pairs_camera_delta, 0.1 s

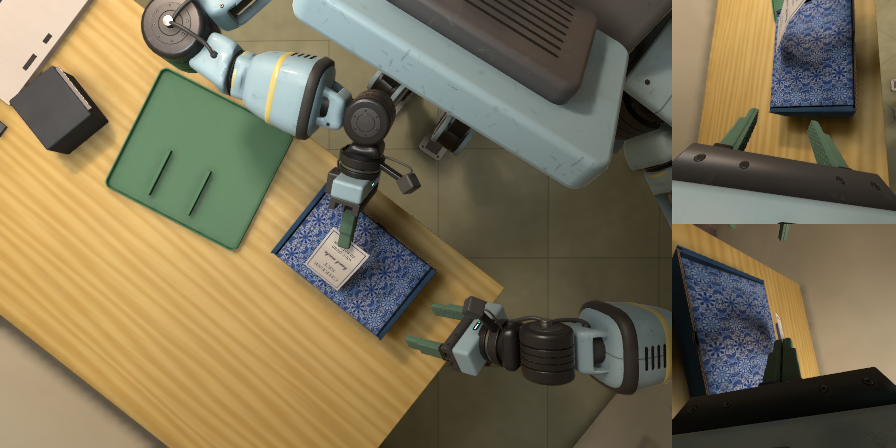R 16 26 830, -16 87 46, -33 39 -86, 0. L 152 171 844, -65 -2 76, 64 -56 53, 70. Base. Camera 1015, -2 1 -100

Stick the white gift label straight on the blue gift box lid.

R: position x=+24 y=+13 z=+2 rotation rx=+0.0 ry=+0.0 rz=-1.0 grip=+4 | L: position x=+0 y=+0 z=+0 | base forward=+0 left=+0 turn_left=+0.0
